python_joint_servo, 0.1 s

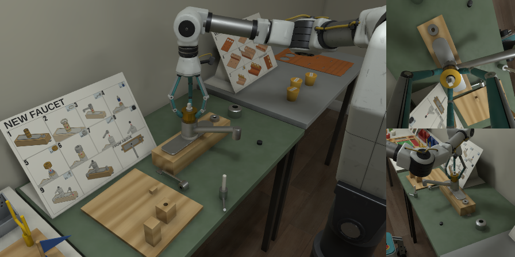R joints 62 37 -59 80 -114 99 89, 582 -177 162, -2 0 -100, -60 80 1, 46, tips 0 -29 198, 25 14 199, -27 14 199. Torso joints 447. Base. Camera -18 521 718, 53 -64 -56, -77 -64 0
arm.servo_j([1.085, 0.639, -1.031, 1.396, -1.990, 1.726, 1.549])
arm.gripper.move(0.046)
arm.move_thumb(0.000, -0.029, 0.198)
arm.move_index(0.025, 0.014, 0.199)
arm.move_middle(-0.027, 0.014, 0.199)
torso.move(0.447)
base.move(0.000, 0.000, 0.000)

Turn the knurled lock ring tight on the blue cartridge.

arm.servo_j([1.043, 0.628, -0.960, 1.405, -2.028, 1.752, 2.161])
arm.gripper.move(0.031)
arm.move_thumb(0.000, -0.012, 0.194)
arm.move_index(0.002, 0.002, 0.192)
arm.move_middle(-0.002, 0.000, 0.191)
